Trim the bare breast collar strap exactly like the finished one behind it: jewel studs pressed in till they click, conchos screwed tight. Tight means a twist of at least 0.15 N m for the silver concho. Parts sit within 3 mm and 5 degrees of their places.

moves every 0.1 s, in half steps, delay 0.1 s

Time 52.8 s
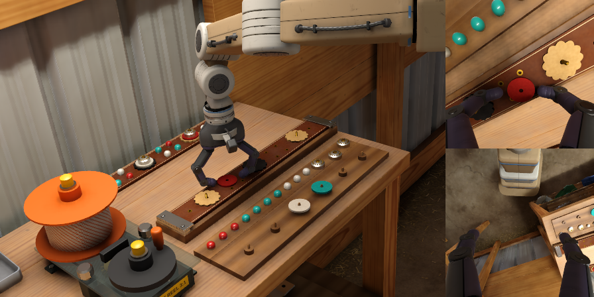C529 R617603542500600500408500462126t500426646i500574647e673524548 L484672519500600500405500468046t500532631i500469631e512577480

L503502497i500505500
Lt500503502
Li500504501
Li500504501
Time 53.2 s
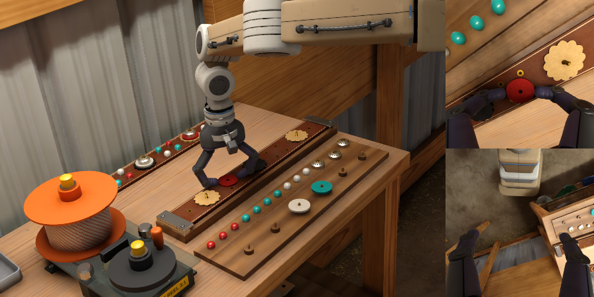C529 R617603542500600500408500462126t500426646i500574647e673524548 L484673519500600500405500468040t500530630i500473630e512578480

Li500504501
Li500505500
Lt500498500i500501500
Lt500496499i500503499
Lt500495499i500504499
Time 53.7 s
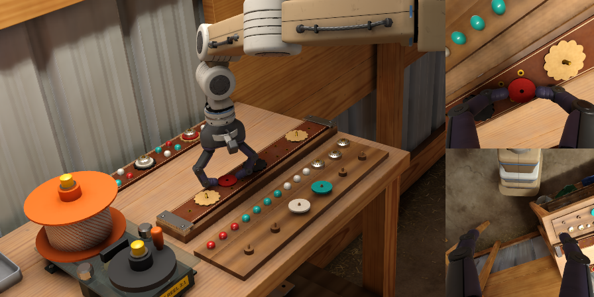C529 R617603542500600500408500462126t500426646i500574647e672524548 L484673519500600500405500468037t500530630i500476630e512578480

Li500505499
L504498496
L504492496
L503482494
L502466493501504501500
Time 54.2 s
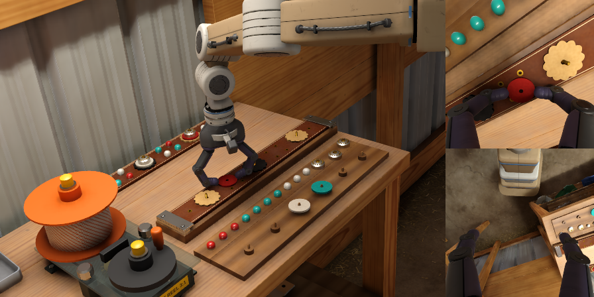C529 R617603542500600500408500462126t500426646i500574647e673524548 L484672519500600500405500468035t500528630i500477630e512577479

L498456489501508501500t500496499i500506498
L490466477500516500500
L480484464499522499500
L470496452500526500500
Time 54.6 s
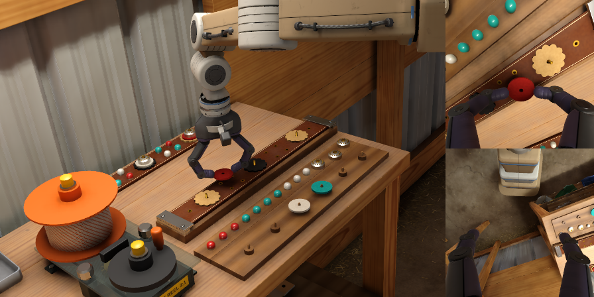C529 R617603542500600500408500462126t500426646i500574647e673524548 L482666515500600500402500478035t500528630i500477630e511574475

L464498443500526500500
L468502448500522500500
L478506461499518501500
L490504477
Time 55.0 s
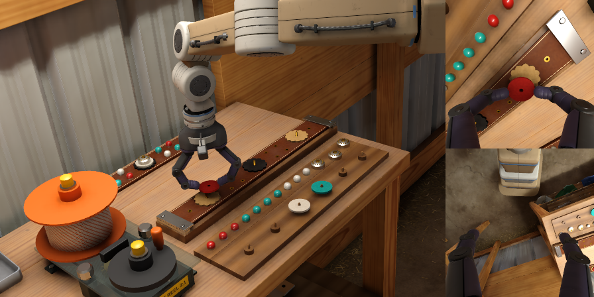C529 R617603542500600500408500462126t500426646i500574647e673524548 L474667505500600500400500494035t500528630i500477630e510574470

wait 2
L504496499
hold
L504498499
L506500500
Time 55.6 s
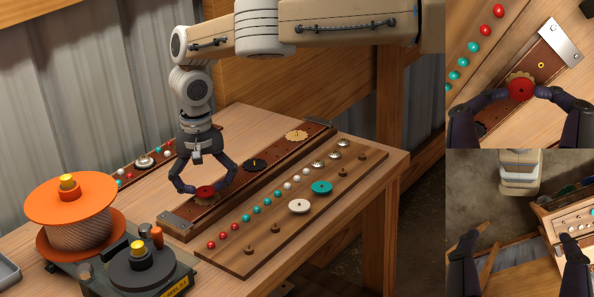C529 R617603542500600500408500462126t500426646i500574647e673524548 L474668504500600500400500495035t500528630i500477630e510574470

L506504500
L506506500
L504508499
L503506497
